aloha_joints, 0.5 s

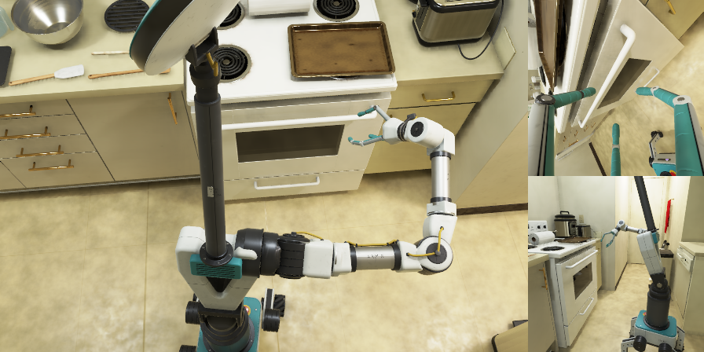R joints 46 87 -17 89 -59 72 -22, 635 -418 893, 46 53 -71, -78 -14 -61, 89, tips 0 -51 199, 44 26 200, -44 26 200. Torso joints 130. Base. Camera -327 -181 2298, 47 5 -88, 9 -100 -1
[0.810, 1.522, -0.291, 1.553, -1.034, 1.249, -0.383, 0.51, 0.000, -0.051, 0.199, 0.044, 0.026, 0.200, -0.044, 0.026, 0.200, 0.130, 0.000, 0.000, 0.000]

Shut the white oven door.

[0.726, 1.655, -0.318, 1.578, -0.889, 1.157, -0.461, 0.51, 0.000, -0.051, 0.199, 0.044, 0.026, 0.200, -0.044, 0.025, 0.200, 0.129, 0.000, 0.000, 0.000]
